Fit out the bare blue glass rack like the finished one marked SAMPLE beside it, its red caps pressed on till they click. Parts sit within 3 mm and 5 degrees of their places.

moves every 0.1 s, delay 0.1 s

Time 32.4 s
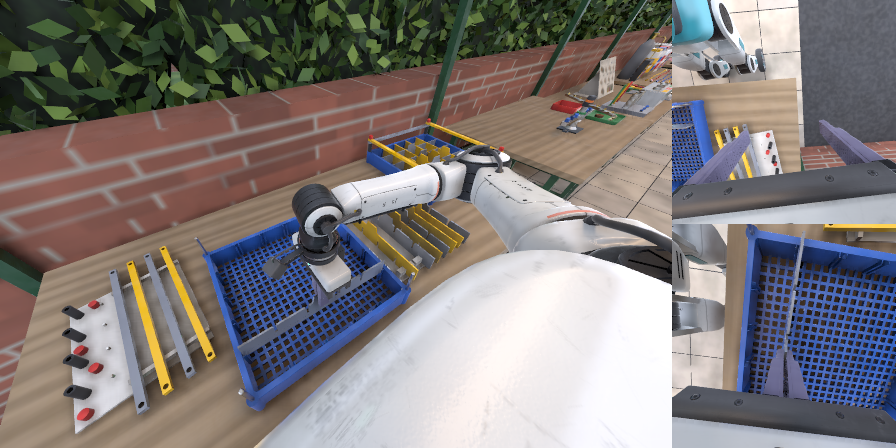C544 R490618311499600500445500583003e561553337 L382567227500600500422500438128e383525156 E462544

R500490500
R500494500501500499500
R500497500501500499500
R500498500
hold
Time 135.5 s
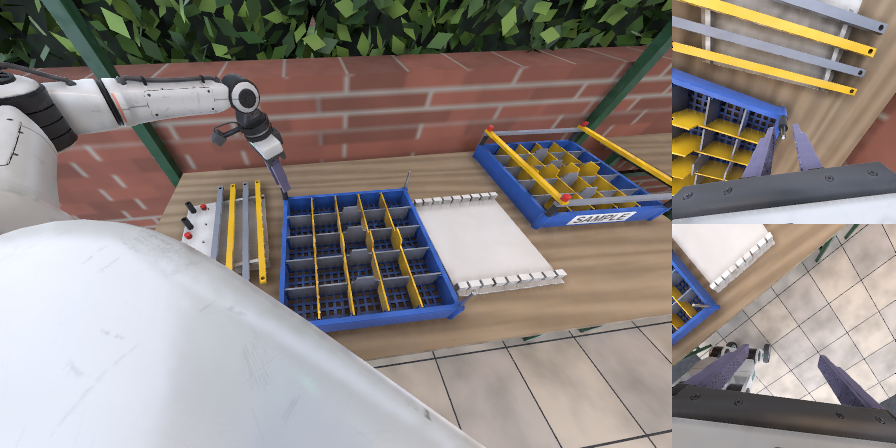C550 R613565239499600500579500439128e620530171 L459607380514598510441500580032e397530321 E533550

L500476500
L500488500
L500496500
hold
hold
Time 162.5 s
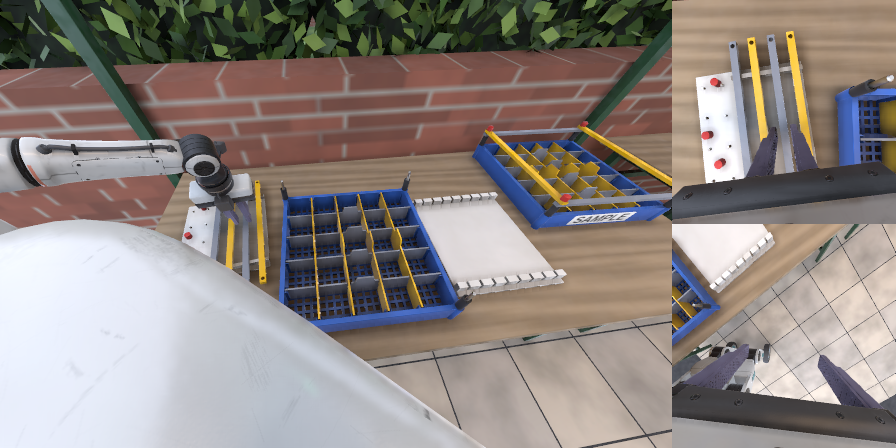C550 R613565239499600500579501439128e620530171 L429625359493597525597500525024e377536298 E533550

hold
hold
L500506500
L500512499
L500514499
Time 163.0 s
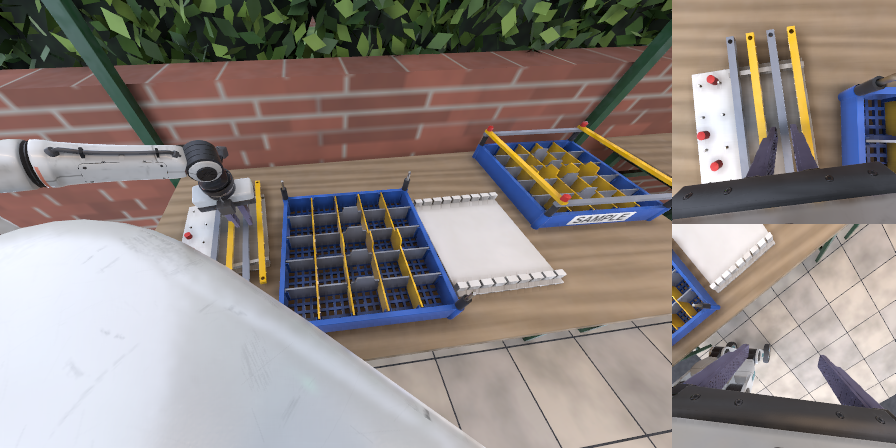C550 R613565239499600500579501439128e620530171 L429628359493597525597500525024e378536299 E533550

L500513499
L500507500500500499500
L500502500
hold
L500500500500500500475
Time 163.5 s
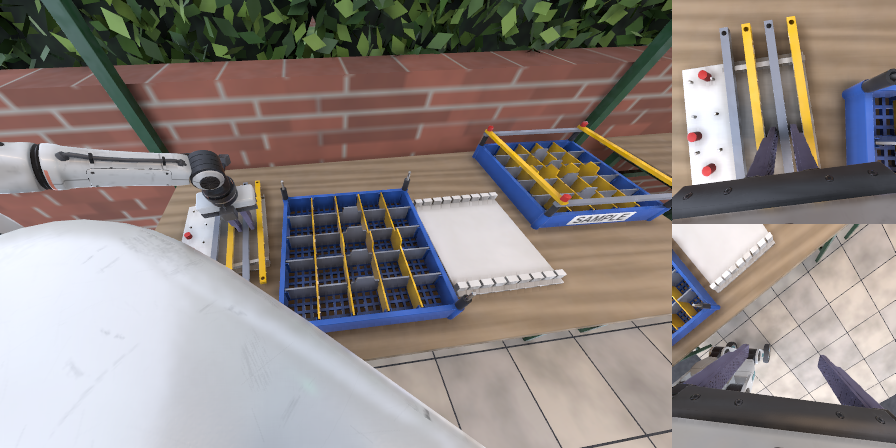C550 R613565239499600500579501439128e620530171 L429632359494597525597500525024e379536301 E533550

hold
hold
hold
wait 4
L500491500
L500479500
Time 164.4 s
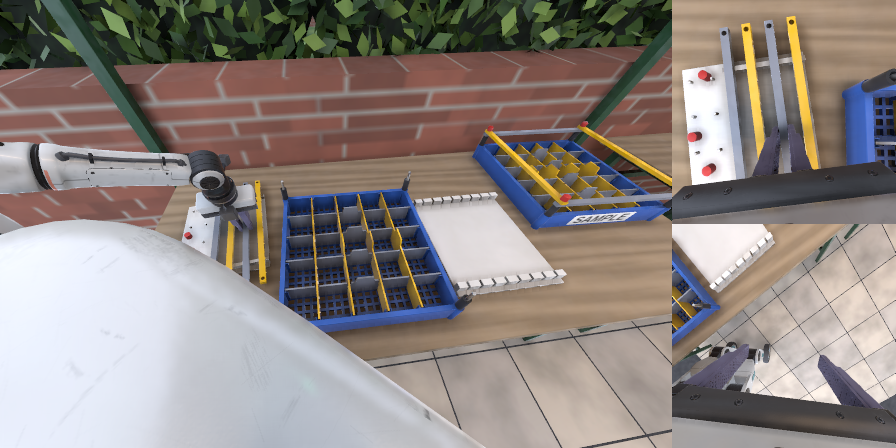C550 R613565239499600500579501439128e620530171 L429632359494597525597500525015e379536301 E533550

L501462500500499500500
L505450499500498500500e496503490
L519449495500491500500
L537456490499483500500
L551471485499477501500
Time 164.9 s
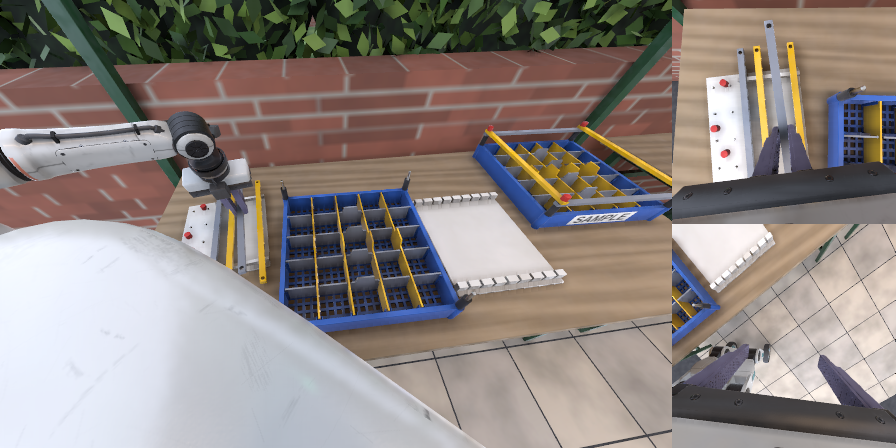C550 R613565239499600500579500439128e620530171 L433611358493597525595499532015e377536298 E533550

L559484481500474501500e546484553
L560490475500473500500
L557490468500473499500
L553491461499473499500
L551491457499474499500e558488529
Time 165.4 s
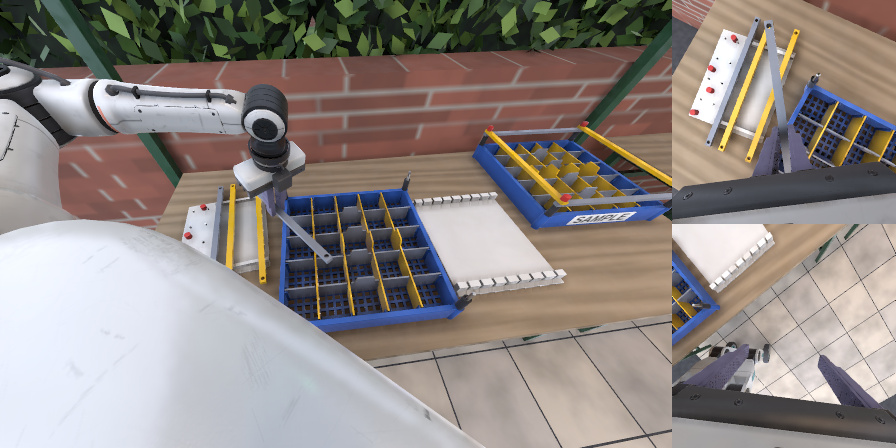C550 R613565239499600500579500439128e620530171 L463601345481597518570500572015e401529324 E533550

L549493454499476499500e558488523
L548494452499477499500e560490517
L547495451499477499500
L547495450499478499500
L546496449499479499500
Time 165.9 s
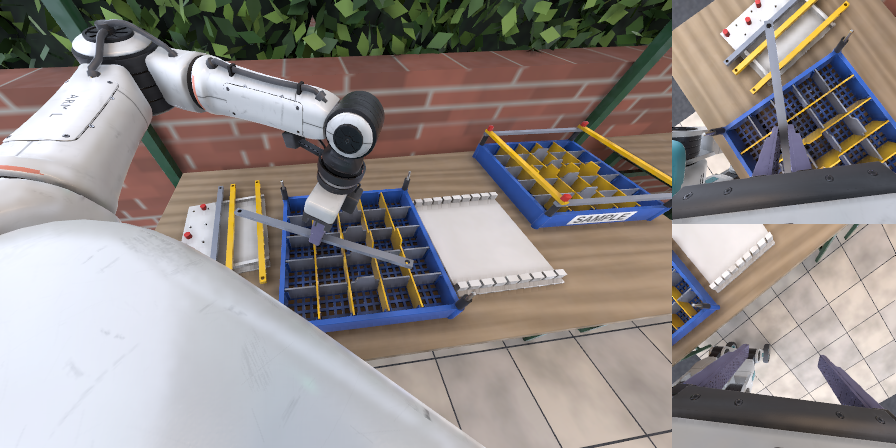C550 R613565239499600500579500439128e620530171 L490596320475597508531500595015e435523336 E533550

L545498450499480499500
L542500453499481499500e554498492
L537503459499484499500e545497490
L526509472500488499500e531503492
L516513484500493499500
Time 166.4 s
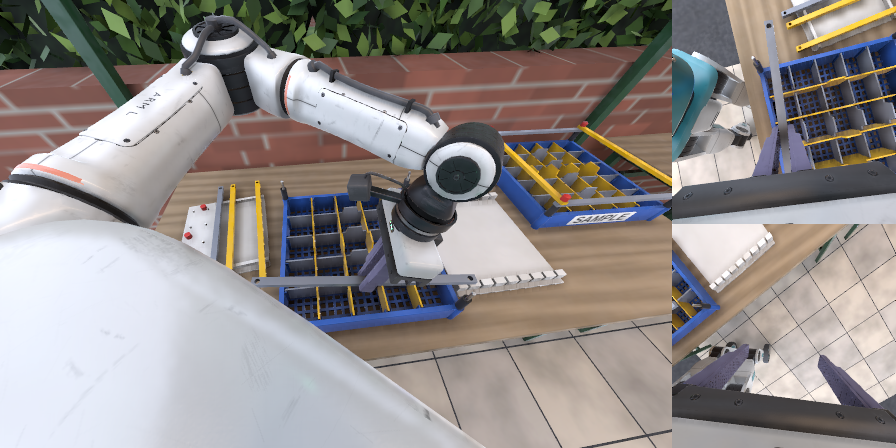C550 R613565239499600500579500439128e619530171 L512596294474596499496500600015e466522333 E533550

L508512492499497499500
L504509497
L501506500500499499500
L500504500
hold
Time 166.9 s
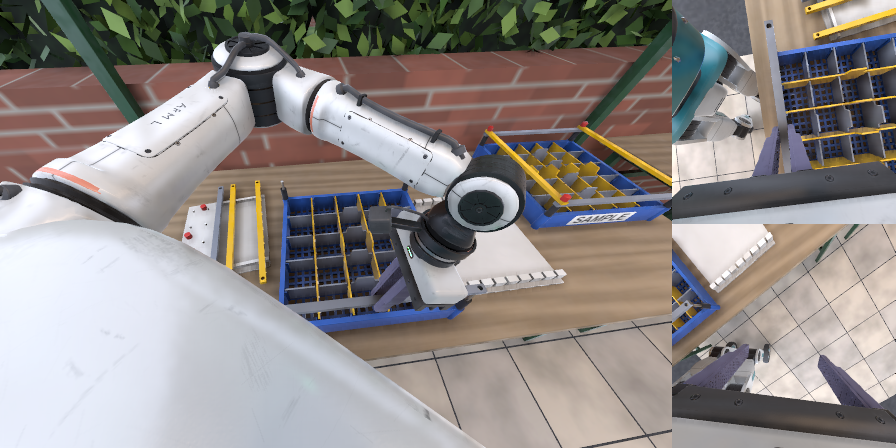C550 R613565239499600500579500439128e620530171 L517602289475597497489500599015e472525331 E533550

hold
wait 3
L500502500
L499505499500500501500
L499505499
L500504500
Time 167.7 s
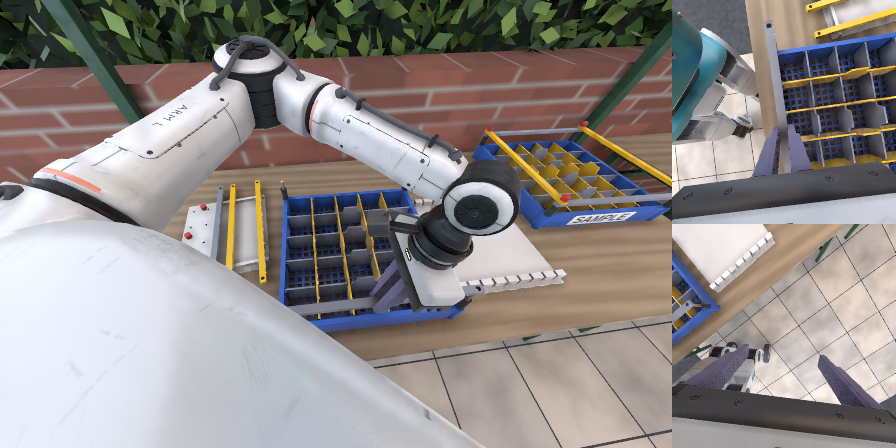C550 R613565239499600500579500439128e620530171 L517603289475597497489500599015e472526331 E533550

L500505500
L500508500
L500515500
L499521500
L499515500
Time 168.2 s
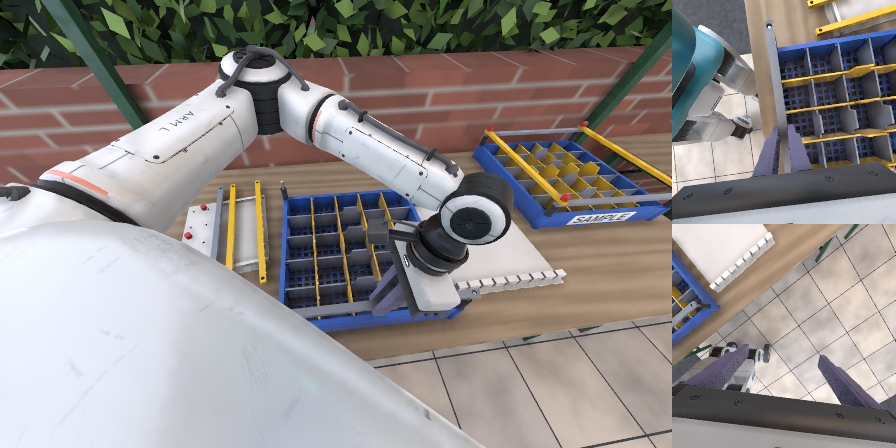C550 R613565239499600500579501439128e619530171 L517608289474597497489500599015e472529331 E533550

L499508500
hold
hold
L499501499500500500515
hold
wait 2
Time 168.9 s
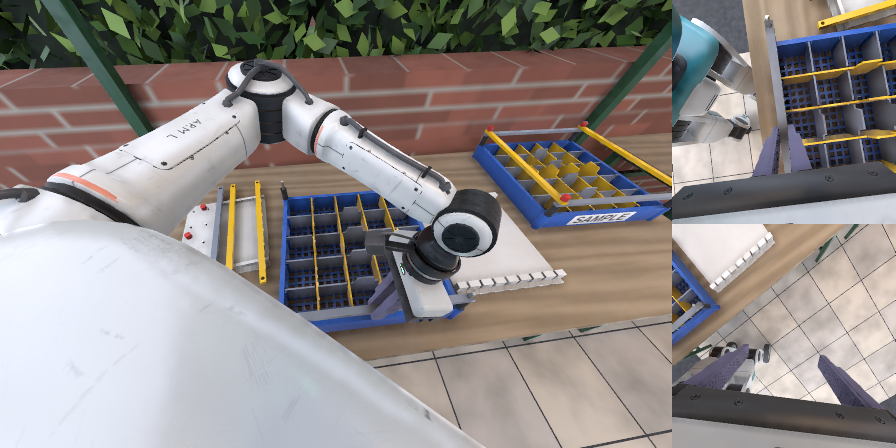C550 R613565239499600500579501439128e619530171 L517612289474597497488500599015e473531331 E533550

hold
hold
hold
hold
L500498501
L500490501
